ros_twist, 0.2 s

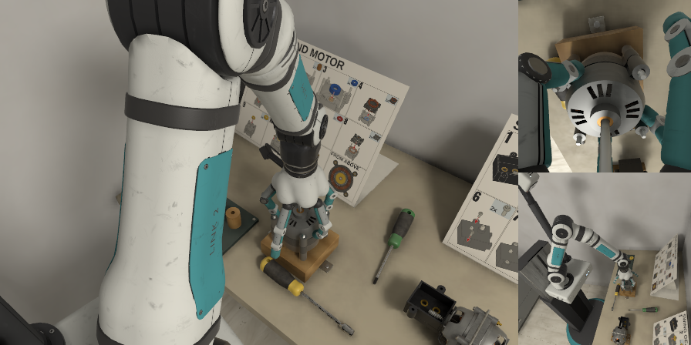R 432 221 112, 0 0 -100, 60 -80 0, 79, tips 0 -47 146, 90 -29 145, 28 39 147, -27 39 146, -90 -29 145. Base. Camera 70 -178 817, 39 57 -73, 79 -61 -6

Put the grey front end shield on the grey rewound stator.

twist: {linear: {x: 0.000, y: 0.000, z: 0.000}, angular: {x: 0.00, y: 0.00, z: 0.00}}
gripper: {position: 0.080}
thumb: {thumb_x: 0.000, thumb_y: -0.071, thumb_z: 0.015}
index: {index_x: 0.000, index_y: 0.000, index_z: 0.000}
middle: {middle_x: 0.045, middle_y: 0.058, middle_z: 0.015}
ring: {ring_x: -0.031, ring_y: 0.055, ring_z: 0.010}
little: {little_x: 0.000, little_y: 0.000, little_z: 0.000}
cmd_vel: {linear: {x: 0.000, y: 0.000}, angular: {z: 0.00}}
